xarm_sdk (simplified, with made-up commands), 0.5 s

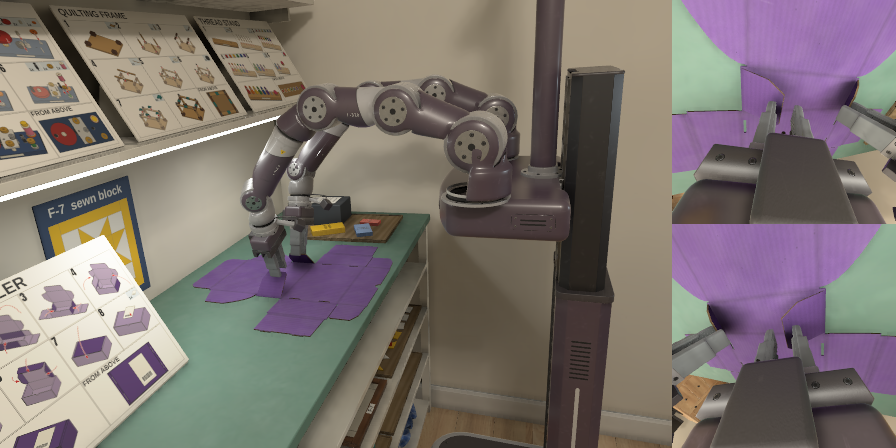R 564 -17 59, 0 31 -95, 1 -95 -31, 24. L 564 108 60, 1 -31 -95, 0 -95 31, 24. Base. Camera -45 1172 561, 36 -88 -31, -93 -36 -8
right.set_servo_cartesian([563.6, -16.9, 58.7, -162.2, -0.1, 0.7])
right.set_gripper_position(221)
left.set_servo_cartesian([563.7, 107.8, 60.4, 162.0, -0.6, 0.0])
left.set_gripper_position(217)
base.move(0.0, 0.0, 0.0)

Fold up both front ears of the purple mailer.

right.set_servo_cartesian([532.0, -84.4, 115.4, -166.6, 1.0, 0.6])
right.set_gripper_position(411)
left.set_servo_cartesian([531.2, 174.7, 117.5, 166.5, 0.8, -0.4])
left.set_gripper_position(414)
base.move(-0.1, 0.0, 0.0)
